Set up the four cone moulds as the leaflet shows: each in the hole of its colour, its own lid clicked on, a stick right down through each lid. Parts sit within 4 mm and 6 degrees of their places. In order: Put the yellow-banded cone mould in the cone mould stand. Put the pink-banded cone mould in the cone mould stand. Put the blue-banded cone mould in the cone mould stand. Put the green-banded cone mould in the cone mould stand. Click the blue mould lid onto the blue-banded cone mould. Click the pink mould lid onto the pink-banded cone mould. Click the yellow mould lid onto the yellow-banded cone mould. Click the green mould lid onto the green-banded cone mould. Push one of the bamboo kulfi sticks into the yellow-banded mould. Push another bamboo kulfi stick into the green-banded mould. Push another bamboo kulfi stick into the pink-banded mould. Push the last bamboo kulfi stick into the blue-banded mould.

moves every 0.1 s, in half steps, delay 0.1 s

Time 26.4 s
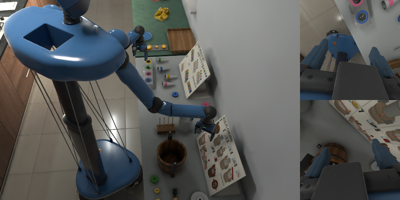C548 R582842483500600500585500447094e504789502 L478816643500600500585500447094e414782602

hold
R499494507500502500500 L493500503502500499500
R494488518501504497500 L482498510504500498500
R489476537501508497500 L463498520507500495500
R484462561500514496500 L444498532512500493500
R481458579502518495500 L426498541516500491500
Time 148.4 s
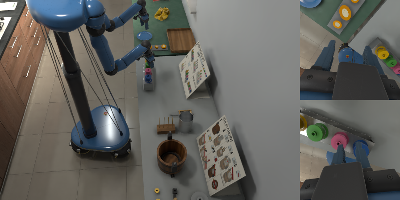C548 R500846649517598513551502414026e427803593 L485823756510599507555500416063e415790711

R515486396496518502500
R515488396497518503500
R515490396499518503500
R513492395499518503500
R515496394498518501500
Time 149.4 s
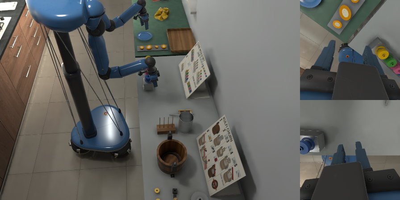C548 R508843591516598506521503402026e420803586 L485823756510599507555500416063e415790711

R515500394497518503500
R515500394499518503500
R516502394498518501500
R516502394496520502500
R515500394497520503500
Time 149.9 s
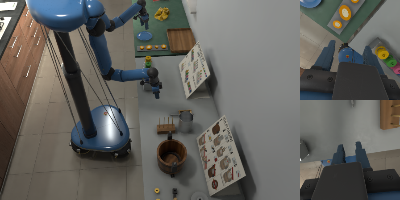C548 R511843562515599502503502400026e428803583 L485823756510599507555500416063e415790711

R514500392497518503500
R515500394499518503500
R513502397499518503500
R512508404496518502500
R511514417496516502500
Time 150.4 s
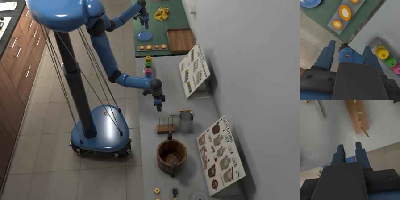C548 R515844534513599499486501401026e439800574 L485823756510599507555500416063e415790711

R507520449498510501500
R502522480
R498514496500502500500
R498504501
hold
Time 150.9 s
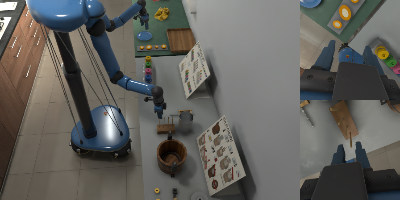C548 R516848527512599499481501402026e442799571 L485823756510599507555500416063e415790711

hold
R500512500498500501500
R499528503
R497542503
R499548503
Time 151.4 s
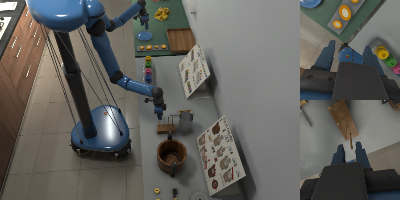C548 R515854528511599498481500402026e441799572 L485823756510599507555500416063e415790711

R498542501499500498500
R498530501
R500516500
hold
hold
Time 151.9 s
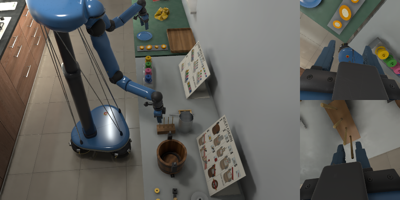C548 R515861528512599498481500402026e440800572 L485823756510599507555500416063e415790711

R498498501500500500474
R498500501
hold
hold
hold
hold
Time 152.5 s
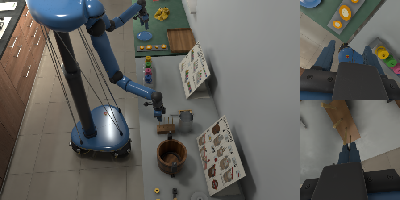C548 R515861528512599498481500402004e440800572 L485823756510599507555500416063e415790711

hold
hold
R500486500
R500468500
R498444501
R496426510
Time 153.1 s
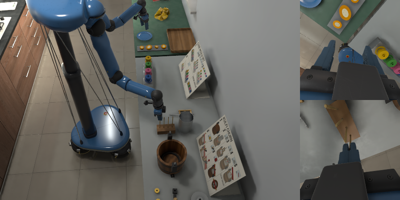C548 R515854528512599497481500402004e440800572 L485823756510599507555500416063e415790711

R492432542499494498500
R490450576500490494500
R490462595501488491500
R489470604501486493500
R487474605501486493500
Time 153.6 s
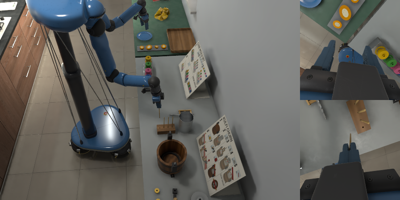C548 R513840548518598498490500401004e431802580 L485823756510599507555500416063e415790711

R489476604501486491500
R489476604501486491500
R489476604501486493500
R489476604501486493500
R489476604503486492500
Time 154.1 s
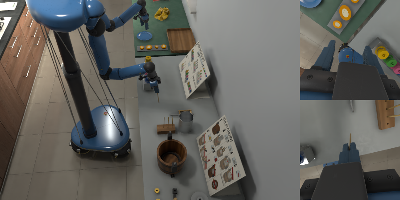C548 R510833577526597500502499400004e420803586 L485823756510599507555500416063e415790711

R488480607504486494500
R486484608502486495500
R486486608503486497500
R486488608504486498500
R487492609504486498500
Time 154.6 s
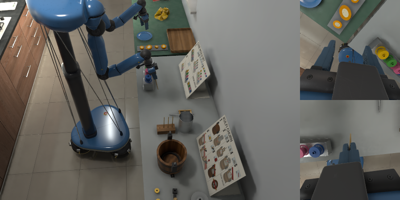C548 R507828606529595505515500401004e418804586 L485823756510599507555500416063e415790711

R487494609504484498500
R487498609505484502500
R487500609505486502500
R485500610503486503500
R484500608503486503500
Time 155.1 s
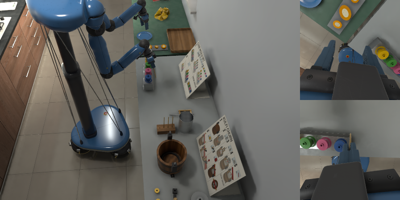C548 R503828635528595511528503404004e424803590 L485823756510599507555500416063e415790711

R484500608502486506500
R484502608500484506500
R484502608499484507500
R484502606497486508500
R484502606495486509500
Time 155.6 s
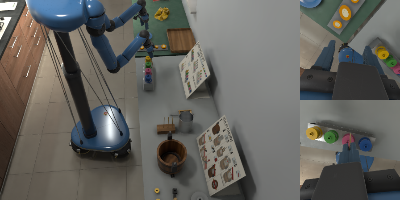C548 R499828665521597513541503409004e435800604 L485823756510599507555500416063e415790711

R482502607493486509500
R481500605493486509500
R482502603493486509500
R484502598494486507500
R487500588494488507500
